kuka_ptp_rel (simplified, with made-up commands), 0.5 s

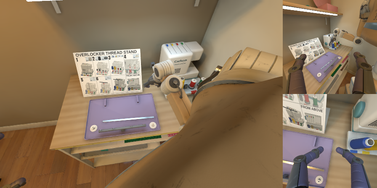R joints -3 3 26 119 -1 -90 97, 351 -473 172, 38 -26 -89, -53 -85 3, 33, tips 0 -25 146, 0 24 147. L joints 27 44 -20 109 -62 29 134, 346 111 392, 1 -99 -13, -100 -1 -2, 126, tips 0 75 146, 0 -74 147. Torso joints 662. Base. Head -48 52. Camera 65 -55 725, 41 -46 -79, -74 -67 0

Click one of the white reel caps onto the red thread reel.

R: PTP_REL {A1 -0.02, A2 10.98, A3 -29.36, A4 -5.05, A5 5.37, A6 3.91, A7 20.08}
R: GRIP(33.3)
L: PTP_REL {A1 0.07, A2 0.00, A3 0.03, A4 0.01, A5 -0.03, A6 0.01, A7 0.09}
